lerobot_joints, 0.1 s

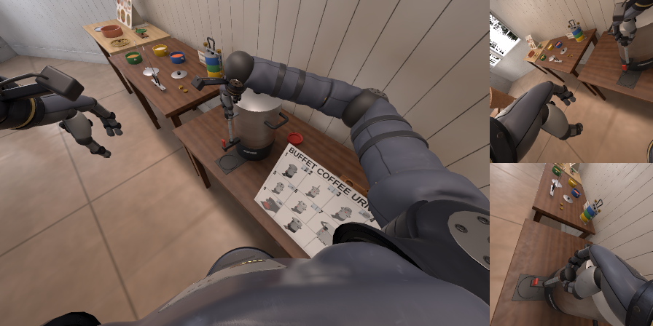R joints 78 32 -73 99 49 -84 62, 604 -97 1042, 0 0 -100, 100 3 0, 23, tips 14 28 124, 24 66 125, 6 66 124, -9 40 59, -21 39 53. L joints 114 64 -88 134 81 -84 66, 430 200 1163, 0 0 -100, -99 11 0, 47, tips 15 -16 125, 24 -78 126, 6 -78 126, -10 -40 66, -21 -39 59. Torso joints 729. Base. Camera 118 -20 1429, 54 -15 -83, -27 -96 0
{"right_j1.pos": 78.2, "right_j2.pos": 31.9, "right_j3.pos": -73.2, "right_j4.pos": 99.3, "right_j5.pos": 49.3, "right_j6.pos": -84.1, "right_j7.pos": 61.6, "right_grip.pos": 24, "right_thumb_x.pos": 14.2, "right_thumb_y.pos": 27.9, "right_thumb_z.pos": 124.1, "right_index_x.pos": 23.9, "right_index_y.pos": 66.5, "right_index_z.pos": 125.2, "right_middle_x.pos": 6.3, "right_middle_y.pos": 65.9, "right_middle_z.pos": 124.4, "right_ring_x.pos": -9.5, "right_ring_y.pos": 40.0, "right_ring_z.pos": 58.8, "right_little_x.pos": -21.0, "right_little_y.pos": 39.4, "right_little_z.pos": 53.3, "left_j1.pos": 114.4, "left_j2.pos": 63.6, "left_j3.pos": -87.8, "left_j4.pos": 134.0, "left_j5.pos": 80.9, "left_j6.pos": -83.8, "left_j7.pos": 65.7, "left_grip.pos": 49, "left_thumb_x.pos": 14.9, "left_thumb_y.pos": -15.9, "left_thumb_z.pos": 124.6, "left_index_x.pos": 24.1, "left_index_y.pos": -77.6, "left_index_z.pos": 125.9, "left_middle_x.pos": 6.3, "left_middle_y.pos": -77.8, "left_middle_z.pos": 125.7, "left_ring_x.pos": -10.0, "left_ring_y.pos": -39.8, "left_ring_z.pos": 66.2, "left_little_x.pos": -21.3, "left_little_y.pos": -38.6, "left_little_z.pos": 59.1, "t1.pos": 729.4, "forward.pos": 0.0, "left.pos": 0.0, "turn_left.pos": 0.0}

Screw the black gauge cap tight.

{"right_j1.pos": 78.6, "right_j2.pos": 28.2, "right_j3.pos": -73.6, "right_j4.pos": 97.8, "right_j5.pos": 45.4, "right_j6.pos": -92.9, "right_j7.pos": 74.0, "right_grip.pos": 10, "right_thumb_x.pos": 14.7, "right_thumb_y.pos": 30.9, "right_thumb_z.pos": 123.1, "right_index_x.pos": 23.4, "right_index_y.pos": 65.5, "right_index_z.pos": 124.7, "right_middle_x.pos": 6.3, "right_middle_y.pos": 64.9, "right_middle_z.pos": 124.0, "right_ring_x.pos": -9.7, "right_ring_y.pos": 40.2, "right_ring_z.pos": 58.4, "right_little_x.pos": -20.6, "right_little_y.pos": 39.4, "right_little_z.pos": 52.9, "left_j1.pos": 114.4, "left_j2.pos": 63.4, "left_j3.pos": -87.8, "left_j4.pos": 134.0, "left_j5.pos": 80.9, "left_j6.pos": -83.9, "left_j7.pos": 65.9, "left_grip.pos": 49, "left_thumb_x.pos": 15.0, "left_thumb_y.pos": -15.6, "left_thumb_z.pos": 124.6, "left_index_x.pos": 23.7, "left_index_y.pos": -78.1, "left_index_z.pos": 125.9, "left_middle_x.pos": 6.3, "left_middle_y.pos": -78.3, "left_middle_z.pos": 125.7, "left_ring_x.pos": -10.0, "left_ring_y.pos": -39.8, "left_ring_z.pos": 66.4, "left_little_x.pos": -21.1, "left_little_y.pos": -38.6, "left_little_z.pos": 59.1, "t1.pos": 729.4, "forward.pos": 0.0, "left.pos": 0.0, "turn_left.pos": 0.0}
